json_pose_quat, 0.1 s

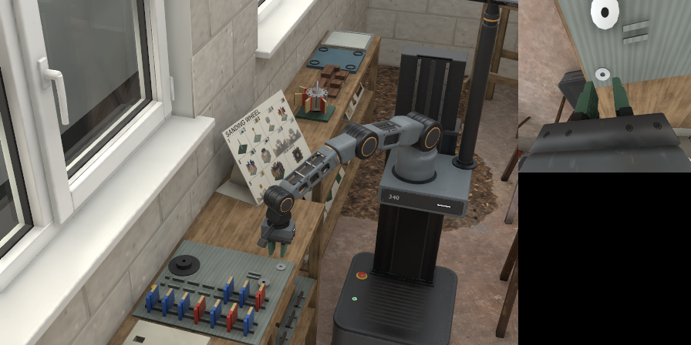R 592 -347 89, 1 0 -100, -1 -100 0, 26. Base. Camera 2231 133 1437, -81 -27 -53, -31 95 0
{"arm": {"position": [0.592, -0.347, 0.089], "rotation": [0.001, -1.000, 0.003, -0.005], "gripper": 0.026}, "base": [0.000, 0.000, 0.000]}

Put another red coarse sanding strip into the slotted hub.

{"base": [0.057, 0.000, 0.002]}
